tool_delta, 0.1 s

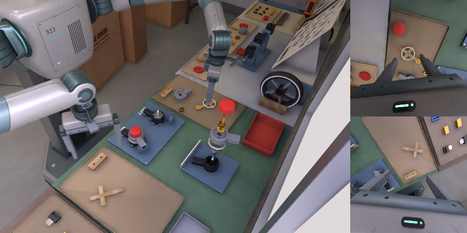R -221 694 484, 0 100 0, -94 0 -33, 128. L 185 767 843, -1 100 0, -23 0 -97, 79. Base. Camera 1642, 3 74 67, 100 -4 0

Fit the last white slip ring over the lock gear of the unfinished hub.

R500500500 L505496527500501500500 B500500500
